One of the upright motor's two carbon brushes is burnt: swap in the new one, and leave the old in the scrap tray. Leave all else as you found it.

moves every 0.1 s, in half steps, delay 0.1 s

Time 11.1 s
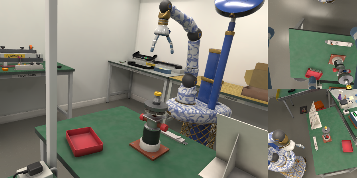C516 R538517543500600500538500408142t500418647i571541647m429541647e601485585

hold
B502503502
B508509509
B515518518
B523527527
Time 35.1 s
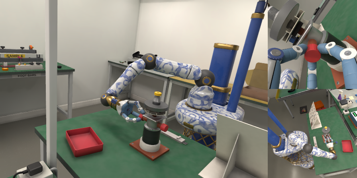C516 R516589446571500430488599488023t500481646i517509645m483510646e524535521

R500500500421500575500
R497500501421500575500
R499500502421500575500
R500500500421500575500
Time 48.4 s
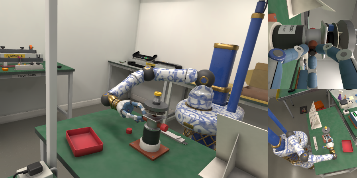C516 R517589445571500430465413464015t500484646i513507647m486508647e527555539

Rt500504500i495497499m504498500
Rt500504500i499499499m504498500
Rt500501500i497498499m502499499
Rt500503498i492496496m506496496
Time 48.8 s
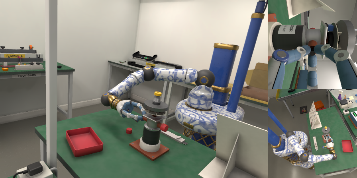C516 R516589446571500430465413465009t500488647i511506648m489507647e527555539

Rt500505497i489494494m508495495
Rm509495495
Rt500505497i488494493m510494494
Rt500506497i487493493m511494494
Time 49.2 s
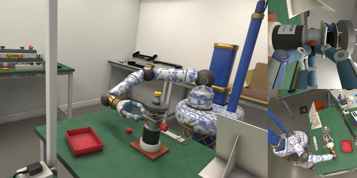C516 R516589445571500430465413465008t500489646i511506647m489506647e527555539

Ri487493492m512493493
hold
hold
R492500508
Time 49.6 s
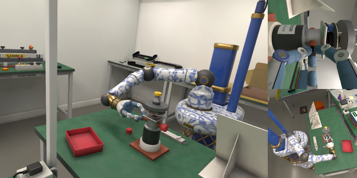C516 R516589445571500430465413465007t500490645i511506647m489506647e527555539

R484500517
R478500521
R476500522t500504498i492496496m507497496
R468500526504500502500
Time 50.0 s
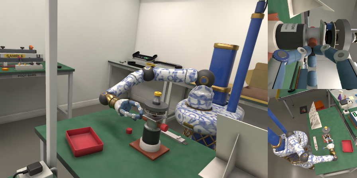C516 R513589449571500430465413464006t500489646i510505646m489505646e527555539

R461500527507502503500
R459502511518504508500
R459504494528504510500
R459502483534506512500
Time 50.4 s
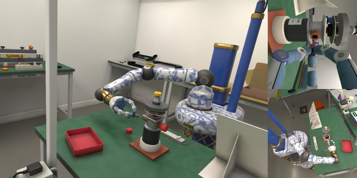C516 R505589453570510429467416457007t500489646i510505647m489505646e526554537

R463502480535508515500
R465504481535510515500
R465504481533512514500
R463504480532512516500
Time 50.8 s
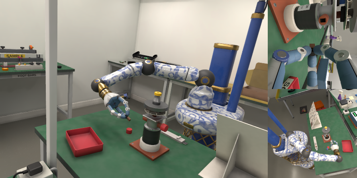C516 R497591449564533431471426439007t500489646i510505647m489506646e524544530

R463504480534512516500i493495497
R464504478532514516500
R464504478532514518500
R463504480532514518500
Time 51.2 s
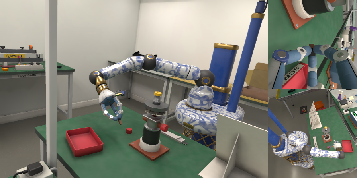C516 R488593445553556436472440425007t500489646i511505647m489506646e524535523

R463504480530516517500
R464504478529518519500t500505497i492496495m506496497
R464506478528518520500
R464506478528518520500
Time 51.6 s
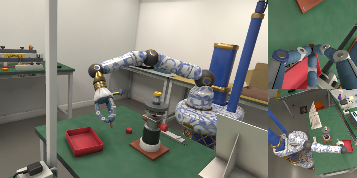C516 R480594441538575445470454416007t500489645i510505647m489505646e525528515

R463506480528518520500i493496496
R464504478528518522500
R462504478525518523500t500506497i492495496m508496496
R462506478525518523500t500507497i491495495m509495495
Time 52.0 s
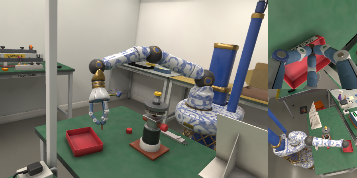C516 R472596437519589458465467413007t500489645i510505647m489505646e527522505

R464506478525518523500t500508496i489494494m510494494
R464508476522518524500m510494495
R462506478522518526500
R462506478521518528500
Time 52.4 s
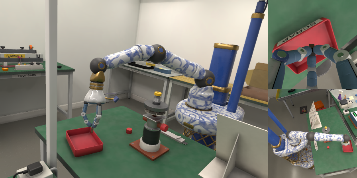C516 R463598433499596473458475413006t500490645i510505647m489505646e529519494

R465506479519518527500
R472506484515514521500
R480506490511510515500
R490504494505506509500t500506497i491495495m509496495
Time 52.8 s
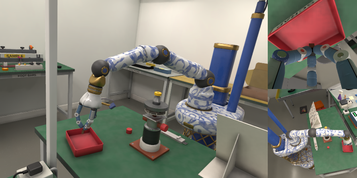C516 R455599429481597486453479415006t500490645i510505647m489505647e533520484

Rt500505498i493496497m507497497
hold
Ri493496496
R500502500m507496496
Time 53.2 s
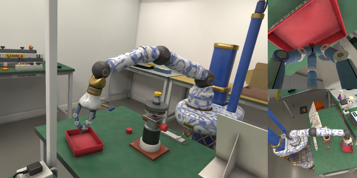C516 R455600429478597488452479415007t500490645i510505647m489506647e533520482

R500514500
R500530500
R500542500
R500544500
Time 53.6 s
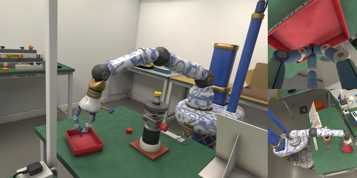C516 R455604429478597488452479415007t500490645i510505647m489505647e533521482

R500532500
R500518500
R500512500
R500510500
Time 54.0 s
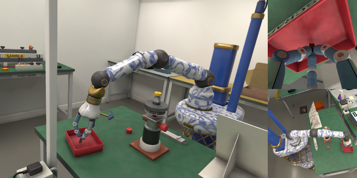C516 R455610429478597488452479415007t500490645i510505647m489505647e532525481

hold
hold
hold
Rt500504498i494497497m505497497
Rt500501499i498499499m502499499
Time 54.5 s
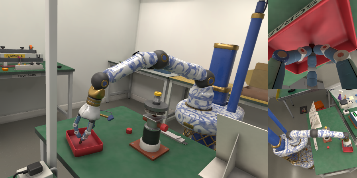C516 R455611429478597488452479415006t500490645i510505647m489505647e532525481

Rt500499500i501500500m499500500
Rt500499500i501500500m499501500
Rt500498500i502501500m498501500
Rt500498500i502501500m498501500
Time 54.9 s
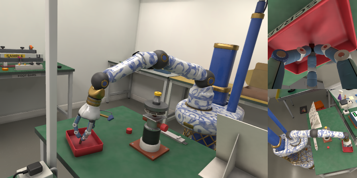C516 R455611429478597488452479415009t500488645i512506647m488506647e532525481

Rt500494500i505503500m496502500
Rt500495501m497502500
Rt500496501m498502500
hold
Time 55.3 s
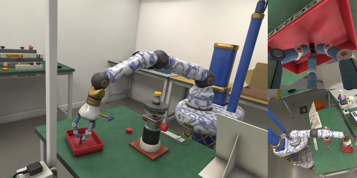C516 R455611429478597488452479415018t500483646i515508647m485508647e532525481

R500496500i500501499
R500478500t500499500
R503458503
R519446521501506498500e508448527
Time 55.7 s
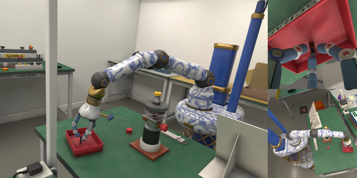C516 R455610428478597488452478415021t500482646i516509646m484509647e532525481

R538450540500512496500e515424543
R558468559499516493500
R571490573499520491500
R577500580500524489500
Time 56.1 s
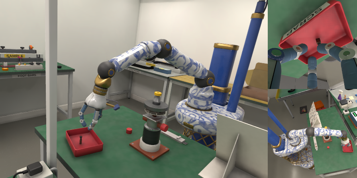C516 R462600436479597489445479419021t500481646i516509646m484509647e535510489

R579500581501524487500
R579500576500524489500
R581500577500524489500
R584500574502524490500
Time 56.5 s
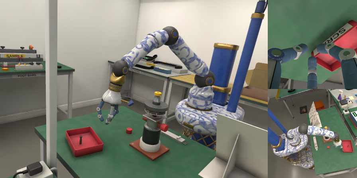C516 R478600452484598491431483430021t500481646i516509646m484509647e544494498

R589500567503524488500
R594502556503524488500
R596502551502524490500
R597500547502524490500
